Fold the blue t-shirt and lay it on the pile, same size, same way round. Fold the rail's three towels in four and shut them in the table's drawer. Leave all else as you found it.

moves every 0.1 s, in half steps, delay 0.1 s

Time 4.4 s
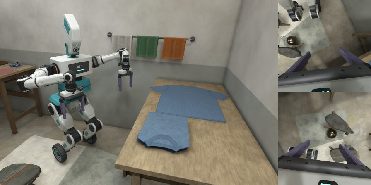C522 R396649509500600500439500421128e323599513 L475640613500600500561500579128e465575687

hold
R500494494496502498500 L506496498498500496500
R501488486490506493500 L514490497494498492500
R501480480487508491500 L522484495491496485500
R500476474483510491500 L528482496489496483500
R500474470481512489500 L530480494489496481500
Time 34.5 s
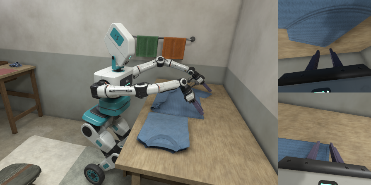C522 R619648527562577485477500403043e508602507 L674648639574567495507500600043e553588661

R508530498 L500530494
R506528498 L500528494
R506522498 L500522496
R504512500500500500497 L500512498
R500510500500500500496 L500508498500500502497
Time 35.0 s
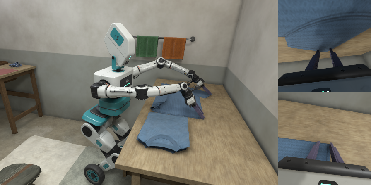C522 R621655526563576485477500403043e509605509 L674655638575566495507500600043e554590660

R500510500500500500509
hold
L500508500500500502496
hold
L500508500500500500503
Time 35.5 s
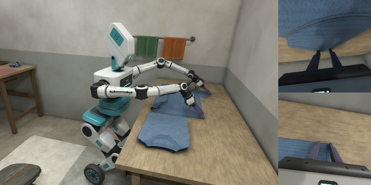C522 R621655526563576485477500403039e508606509 L674655638574567495507500600039e554590660

hold
hold
R500510500502500502493 L500508500500500502496
R502510502502500502490 L500508500500500502490
R502510502500500502490
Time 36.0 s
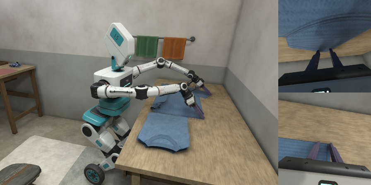C522 R621655526563576485477500403042e508606509 L674655638575566494507500600042e554590660

R500510504500500502490 L500508502500500502490
R500510506 L500508502500500502490
R502510506502500502490 L500508502502500502490
R502510506
R500510506 L500508500500500502492
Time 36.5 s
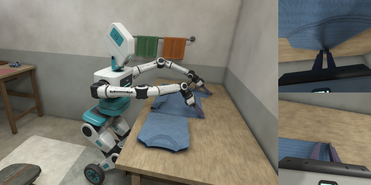C522 R621655527563576484476500403032e509606510 L674655638575566494507500600015e554590660

R500510504502500502490
R500510506502500502490 L500508502500500502495
R500510506500498502490
R502510504500498502492
R502510504502500502494
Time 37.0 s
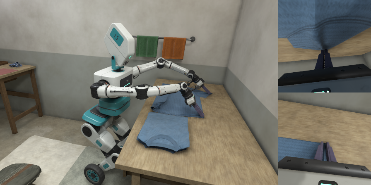C522 R621655528563576485477499403006e509606511 L674655638574566494508500600003e554590660

hold
hold
hold
R500510502500500502490
hold
hold
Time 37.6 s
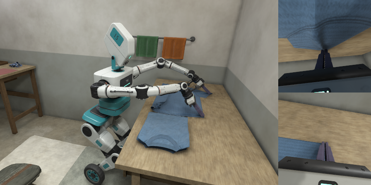C522 R621655528563576485477500403004e509606511 L674655638574566494508500600003e554590660

hold
R494496504500500500500 L490476503502502502500
R488482505500500498500 L480444507
R482470503500500496500 L471426508500504500500
R482468503500500496500 L465432508
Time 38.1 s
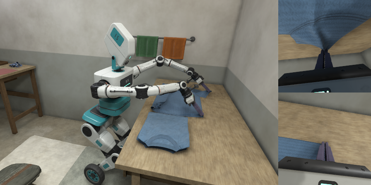C522 R620652529564575485477500403004e508604509 L671647639574567494509500600003e552586663

R482472503498500496500 L463438508500504500500
R482474503498500496500 L461442510
R480476505498500496500 L459450510500504500500
R478480505 L455456511e463482544
R476482507498500496500 L449460513498504500500e459486550
